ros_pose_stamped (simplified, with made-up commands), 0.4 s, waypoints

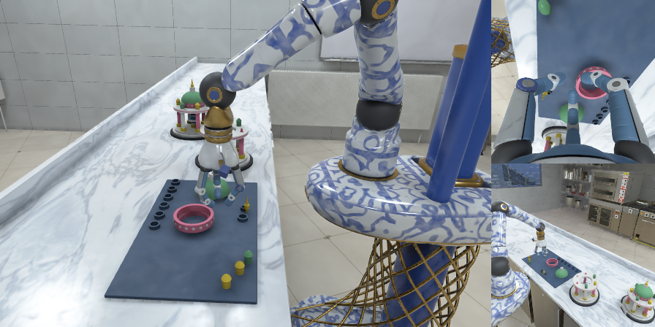R 457 178 114, 0 -2 -100, 95 -30 0, 29, tips 0 -22 147, 19 11 146, -20 11 147. Base. Camera 389 849 509, 1 -91 -41, -100 -2 2
pose: {position: {x: 0.4567, y: 0.1783, z: 0.1139}, orientation: {x: 0.805, y: 0.593, z: -0.005, w: 0.006}}
gripper: {position: 0.0287}
thumb: {thumb_x: 0.0000, thumb_y: -0.0224, thumb_z: 0.1467}
index: {index_x: 0.0191, index_y: 0.0113, index_z: 0.1462}
middle: {middle_x: -0.0196, middle_y: 0.0110, middle_z: 0.1468}
base: {forward: 0.0000, left: 0.0000, turn_left: 0.000}

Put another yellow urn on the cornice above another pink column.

pose: {position: {x: 0.4278, y: 0.3377, z: 0.0743}, orientation: {x: 0.803, y: 0.596, z: 0.000, w: 0.003}}
gripper: {position: 0.0291}
thumb: {thumb_x: 0.0000, thumb_y: -0.0225, thumb_z: 0.1467}
index: {index_x: 0.0192, index_y: 0.0115, index_z: 0.1463}
middle: {middle_x: -0.0197, middle_y: 0.0110, middle_z: 0.1468}
